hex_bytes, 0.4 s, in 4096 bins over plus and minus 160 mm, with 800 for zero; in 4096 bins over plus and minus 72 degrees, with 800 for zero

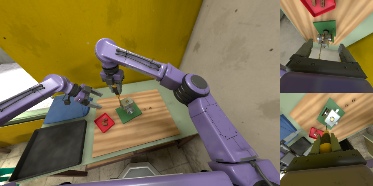R -125 362 350, 0 100 0, 98 0 -18, 30. L -240 443 343, 63 77 13, -21 0 98, 85. Base. Camera 641, 0 74 67, 100 0 0

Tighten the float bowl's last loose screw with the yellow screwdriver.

8088138047FE808248FFF800800800800800800181800800800
